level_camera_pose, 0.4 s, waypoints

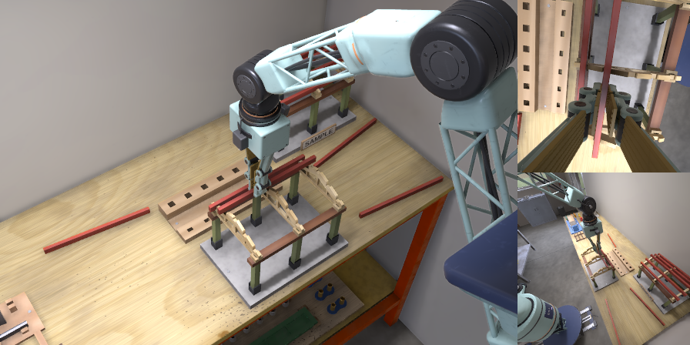R 28 1152 977, 1 100 0, 59 0 -80, 8. Base. Camera 1379, 2 75 66, 100 -3 0
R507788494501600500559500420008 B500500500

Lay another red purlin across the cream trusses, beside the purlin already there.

R507791494500600500560500420000
